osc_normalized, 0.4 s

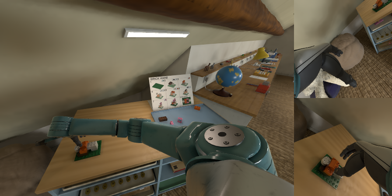R 654 -172 99, 0 -1 -100, 80 -60 1, 45, tips 16 17 124, 24 76 125, 6 76 126. L 431 419 193, 0 0 -100, -96 29 0, 96, tips 15 12 123, 21 -106 124, 4 -106 125. Base. Head -55 30. Camera 161 -74 567, 49 -71 -51, -82 -57 0

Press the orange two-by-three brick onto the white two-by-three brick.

[-0.002, 0.000, 0.006, 0.000, 0.000, 0.000, 0.02, 0.000, 0.000, 0.000, 0.000, 0.000, 0.000, 0.000, 0.000, 0.000, 0.000, 0.000, 0.000, 0.000, 0.000, 0.000, -1.00, 0.000, 0.000, 0.000, 0.000, 0.000, 0.000, 0.000, 0.000, 0.000, 0.001, -0.003, -0.002, 0.000, 0.000]
